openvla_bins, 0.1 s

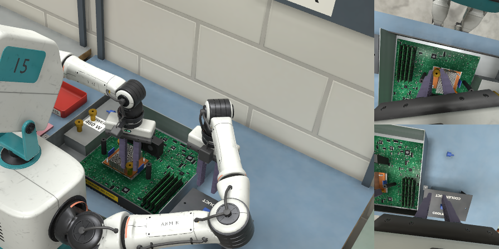R 56 161 1583, -7 74 66, 83 42 -37, 34. L -163 114 1681, -7 75 66, -97 -20 12, 23. Base. Camera 1265, 7 -75 -66

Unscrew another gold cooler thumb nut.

128 128 128 128 128 128 68 128 128 128 131 97 101 0 128 128 128
